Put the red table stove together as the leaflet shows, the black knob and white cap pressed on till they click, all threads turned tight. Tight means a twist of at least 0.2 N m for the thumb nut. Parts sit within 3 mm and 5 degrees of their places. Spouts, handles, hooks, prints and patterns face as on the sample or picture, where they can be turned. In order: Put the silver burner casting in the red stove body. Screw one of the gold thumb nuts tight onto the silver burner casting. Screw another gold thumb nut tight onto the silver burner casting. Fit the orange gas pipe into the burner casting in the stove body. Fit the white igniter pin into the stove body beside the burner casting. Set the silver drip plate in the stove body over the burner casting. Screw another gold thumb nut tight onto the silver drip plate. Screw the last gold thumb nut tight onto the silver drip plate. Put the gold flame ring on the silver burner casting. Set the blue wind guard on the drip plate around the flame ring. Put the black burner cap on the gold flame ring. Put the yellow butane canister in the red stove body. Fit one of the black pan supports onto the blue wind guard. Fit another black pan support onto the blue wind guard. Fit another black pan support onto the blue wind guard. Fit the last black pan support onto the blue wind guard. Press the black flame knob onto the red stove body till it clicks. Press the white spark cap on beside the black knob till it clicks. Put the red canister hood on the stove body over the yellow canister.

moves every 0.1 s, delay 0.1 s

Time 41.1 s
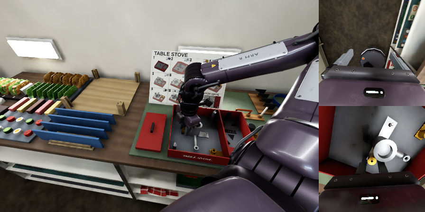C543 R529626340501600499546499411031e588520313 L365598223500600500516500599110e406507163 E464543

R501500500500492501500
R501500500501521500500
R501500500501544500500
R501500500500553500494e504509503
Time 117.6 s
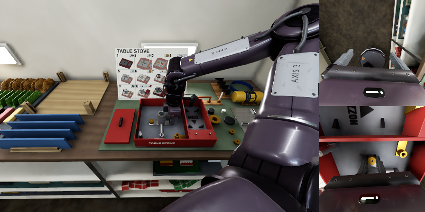C543 R515627354500600501497501400024e574521323 L365598223500600500516500599110e406507163 E464543

R501500499499555501500
R501500499500551501510
R501500499500531500508
hold
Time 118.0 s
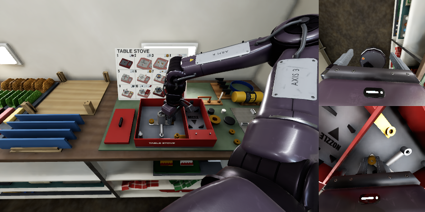C543 R515627354500600501429500430024e576525324 L365598223500600500516500599110e406507163 E464543

hold
hold
hold
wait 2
R500499500500477500500
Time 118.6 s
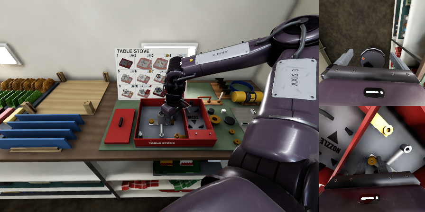C543 R515627354500600500426500432032e576525325 L365598223500600500516500599110e406507163 E464543

R500499500500454500500
R501499499500447500500
R501499499500446500500e495493499
R501499499500446500500
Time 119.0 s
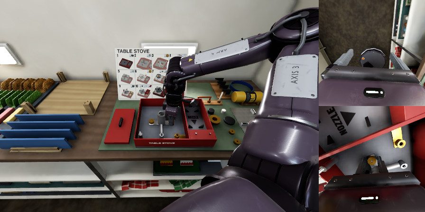C543 R515627354500600500482500402032e575522324 L365598223500600500516500599110e406507163 E464543

R501500499501446500500
R500500499501446500500
R501499500500450500488
R501499500500469500500
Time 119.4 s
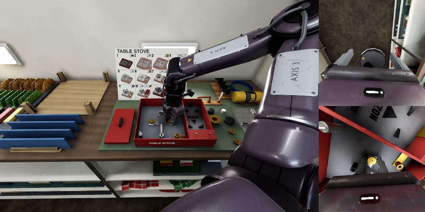C543 R515627354500600500560500420032e572519323 L365598223500600500516500599110e406507163 E464543

R501499500500492500500
R501500499500520500500
R501500499500543500500
R501500499500553500500
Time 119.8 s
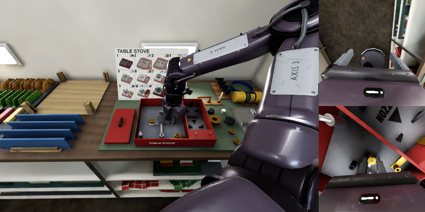C543 R515627354500600500556500417024e571518323 L365598223500600500516500599110e406507163 E464543

R501500499500555501500
R501500499500555501500
R501500499500555500500
R501500499500555500500
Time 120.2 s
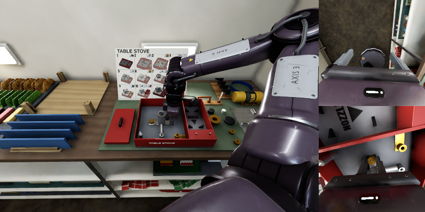C543 R515627354500600500476500403024e575523324 L365598223500600500516500599110e406507163 E464543

R501499499500551500510
R501499499500531500508
hold
hold
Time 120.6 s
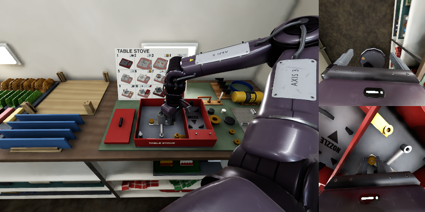C543 R515627354500600501426500432024e576526325 L365598223500600500516500599110e406507163 E464543

hold
R500499500
R500500500
hold
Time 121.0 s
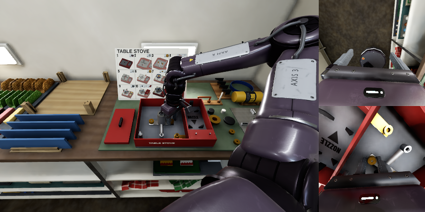C543 R515627354500600501426500432032e576526325 L365598223500600500516500599110e406507163 E464543

hold
hold
R501499499500477500500
R501499499500454500500
R500499499500447500500
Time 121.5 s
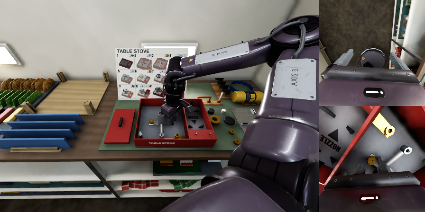C543 R515627354500600500437500423032e576525325 L365598223500600500516500599110e406507163 E464543

R500500499500447500500
R501499500500446500500
R501499500500446500500
R501499499500446500500
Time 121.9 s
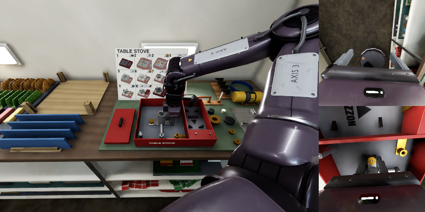C543 R515627354500600500513500401032e573520324 L365598223500600500516500599110e406507163 E464543

R501499499501450500469
R501500499501468500500
R501500500500488500500
hold
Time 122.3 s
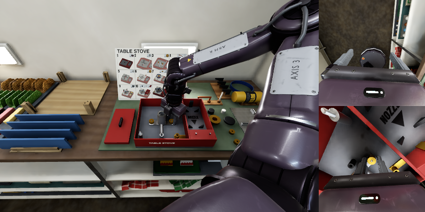C543 R515627354500600501573500431032e571516322 L365598223500600500516500599110e406507163 E464543

R501499499
hold
hold
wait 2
R501499499500513500500
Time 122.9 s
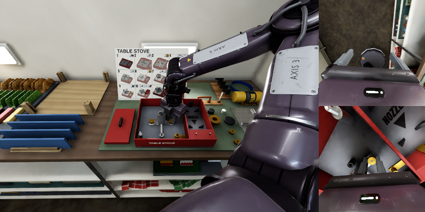C543 R515627354500600500574500433023e571516322 L365598223500600500516500599110e406507163 E464543

R501499499500526500500
R501499499500531500500
R501499499500531501500
R501499499500531501500
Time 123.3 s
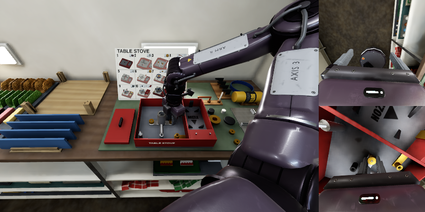C543 R515627354500600500549500413023e572518323 L365598223500600500516500599110e406507162 E464543

R501499499500531500500
R501499499500531500500
R501499499500531500500
R501499499500531500500
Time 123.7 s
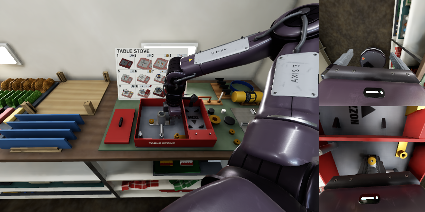C543 R515627354500600500504500400023e574521324 L365598223500600500516500599110e406507162 E464543

R501499499500531500500
R501499499500532501500
R501499499500532501500
R501499499500531500500
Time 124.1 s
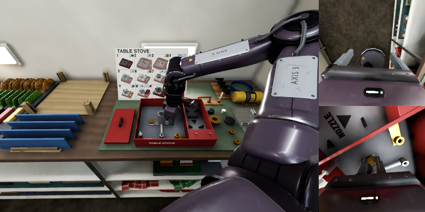C543 R515627354500600501457500410023e575524324 L365598223500600500516500599110e406507162 E464543

R501499499500529500500
R501499499500519500500
R501499499500497500500
hold
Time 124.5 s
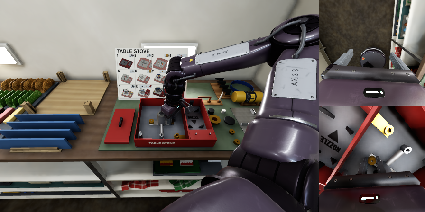C543 R515627354500600501427500431023e576525325 L365598223500600500516500599110e406507163 E464543

hold
hold
hold
R500499500500507500500
R500499500500514500500
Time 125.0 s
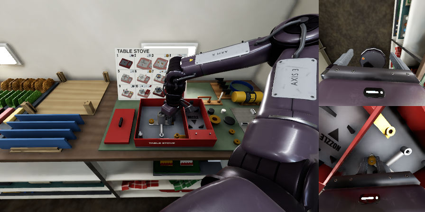C543 R515627354500600500431500427023e576525325 L365598223500600500516500599110e406507163 E464543

R501499499500512500500
hold
hold
R501499499500503500510
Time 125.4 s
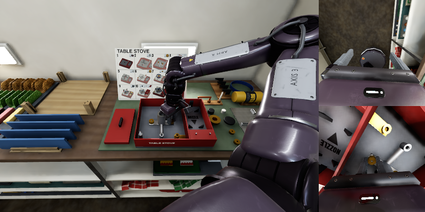C543 R515627354500600500424500436023e576525325 L365598223500600500516500599110e406507163 E464543

hold
hold
hold
hold
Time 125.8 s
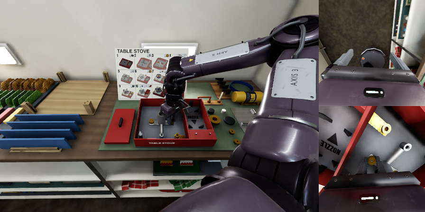C543 R515627354500600500423500437030e576525325 L365598223500600500516500599110e406507163 E464543

hold
R500498500
R500490500
R501480499
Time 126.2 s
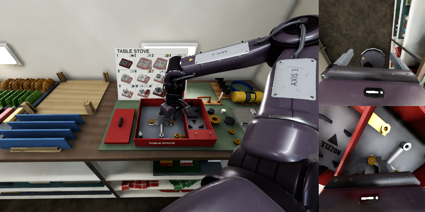C543 R515626354500600500422500438033e576525325 L365598223500600500516500599110e406507163 E464543

R501469498
R501462499
R503459501500499500500e501481488
R506462504500497500500e498474484
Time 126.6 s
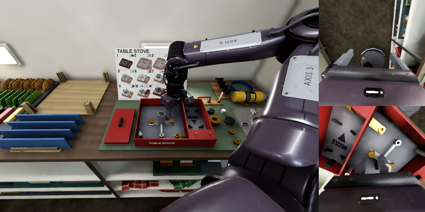C543 R515614354500600500422500438033e578522321 L365598223500600500516500599110e406507163 E464543

R516474511500493500500e499478484
R526487519500488500495e504490489
R535497527500484500500
R541503531500482500500
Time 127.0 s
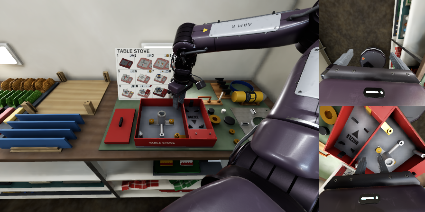C543 R523602360499600500432500427033e580514315 L365598223500600500516500599110e406507163 E464543

R542505532500480499500
R542505532501480499500
R541504532501480500500
R541504532501480500500
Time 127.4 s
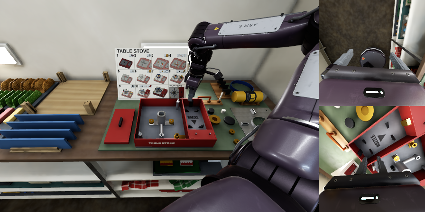C543 R541605375499600500456500410028e582515314 L365598223500600500516500599110e406507163 E464543

R542504532501480499500
R541504531501481499500
R537505528500482500500
R531507523500484500500
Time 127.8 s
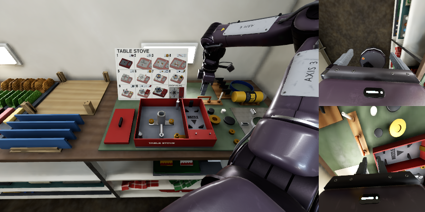C543 R559607389499600500484500401028e579515317 L365598223500600500516500599110e406507163 E464543

R520512514501490499500
R509515506501496499500
R503510501501499500500
hold
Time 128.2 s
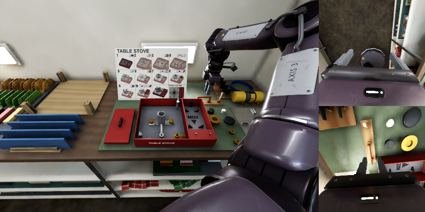C543 R567612395500600500497500400028e575518321 L365598223500600500516500599110e406507162 E464543

hold
hold
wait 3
R499499498
hold
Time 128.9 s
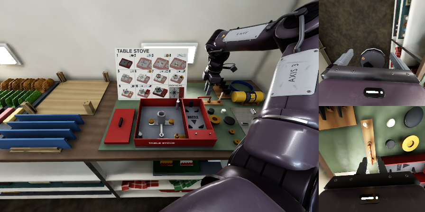C543 R567612395500600501497501400028e576519321 L365598223500600500516500599110e406507163 E464543

hold
hold
R500506501500499500500
R499513502499498500500
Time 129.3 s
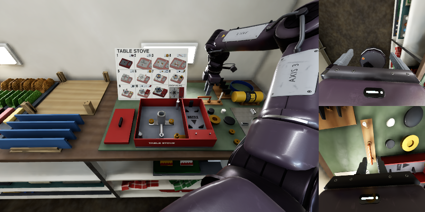C543 R566613395500600501497501400028e576519321 L365598223500600500516500599110e406507163 E464543

R499518502499498500500
R499520502500498500500
R500518500
R500512499
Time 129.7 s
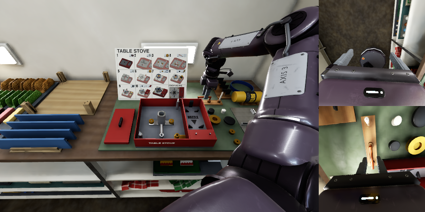C543 R566621396500600499500499400028e574522324 L365598223500600500516500599110e406507162 E464543

R500505499
hold
hold
R500499499500500500472
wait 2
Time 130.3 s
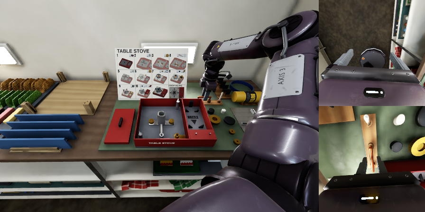C543 R566624396500600499500499400028e574524325 L365598223500600500516500599110e406507163 E464543

hold
hold
hold
hold
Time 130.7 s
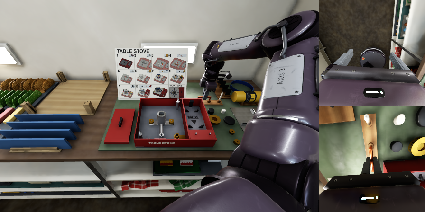C543 R566624396500600499500499400008e574524325 L365598223500600500516500599110e406507162 E464543

hold
R500488498
R500477498
R497466496
R493461490
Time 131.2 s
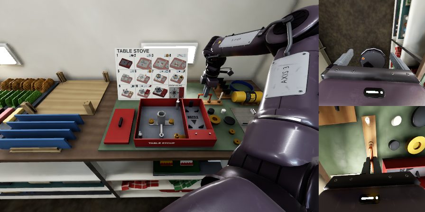C543 R566617396500600500500500400008e574522323 L365598223500600499516500599110e406507162 E464543

R484466479
R475476468e509481481
R468487461e512486481
R465495457
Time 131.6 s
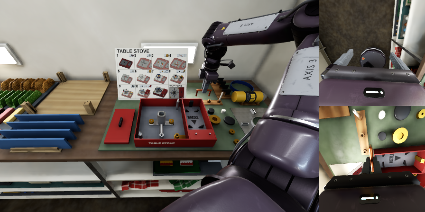C543 R559605388500600500500500400008e577513316 L365598223500600499516500599110e406507162 E464543

R464499456
R464499457
R464500457
R464500457
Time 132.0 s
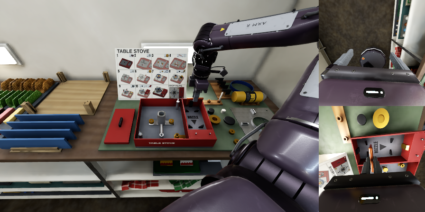C543 R541604367500600500500500400008e584511310 L365598223500600500516500599110e406507163 E464543

R464499457
R464499456
R464499457
R465501458e487492504
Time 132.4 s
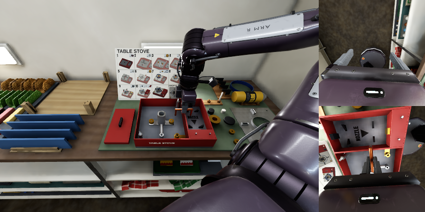C543 R525604348500600500500500400008e585511308 L365598223500600500516500599110e406507163 E464543

R469508462
R474517468
R484522481
R494522492
